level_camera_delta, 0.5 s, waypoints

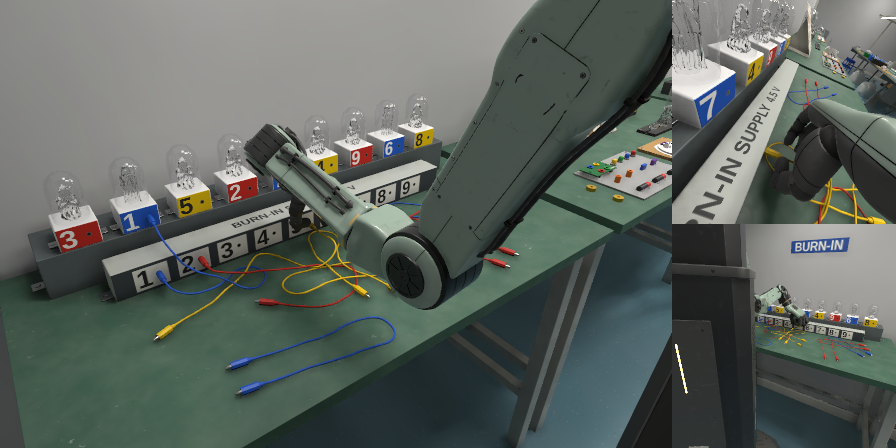R -41 515 867, -13 97 21, 85 0 52, 12, tips 22 34 128, 23 79 130, 8 52 89, -13 49 79. Base. Camera 554, 0 51 86, 100 0 0

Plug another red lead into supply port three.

R514489481500500500501t499499500i500500500m500500500r500500499
